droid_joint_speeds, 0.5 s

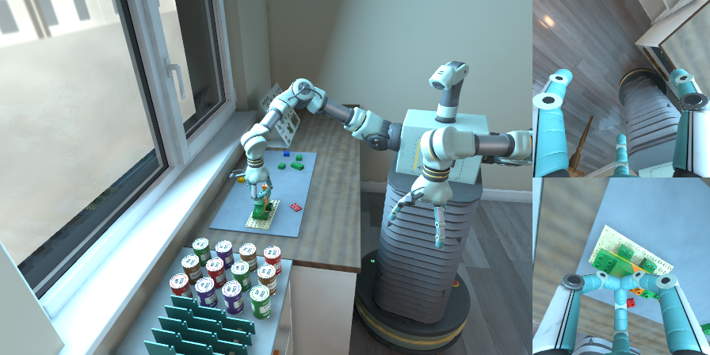R joints -24 127 -10 83 -68 73 -45, 405 -599 112, 1 0 -100, -98 -20 0, 0, tips 0 -9 133, 6 3 133, -7 3 132. L joints 118 6 -98 72 -100 115 -63, 511 -17 240, 0 0 -100, 0 -100 0, 142, tips 0 82 147, 71 -41 147, -71 -41 147. Torso joints 232. Base. Camera 1324 -53 841, -75 -41 -51, -44 89 -7

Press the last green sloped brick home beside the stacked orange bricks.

[0.00, 0.00, 0.00, 0.00, 0.00, 0.01, -0.01, 0.65, 0.000, -0.052, 0.004, 0.050, 0.031, 0.003, -0.051, 0.030, 0.004, 0.00, 0.00, 0.00, 0.00, 0.00, 0.00, 0.00, 0.00, 0.000, 0.000, 0.000, 0.000, 0.000, 0.000, 0.000, 0.000, 0.000, 0.000, 0.000, 0.000, 0.000]
